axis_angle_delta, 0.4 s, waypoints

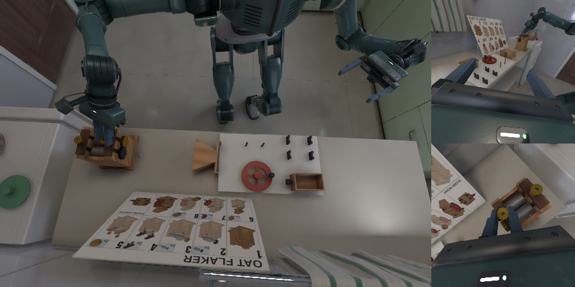R 447 -558 190, 50 -38 -78, -61 -79 0, 22. L 388 218 191, 35 -93 -7, -93 -34 -10, 110. Base. Camera 673 -250 739, -29 2 -96, 14 99 -2

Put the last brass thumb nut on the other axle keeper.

right position: 0.1 0.1 -1.0; rotation: 0.00 0.00 -1.00 14.4; gripper: 1.3
left position: 0.0 0.0 0.0
base: 0.0 0.0 0.0
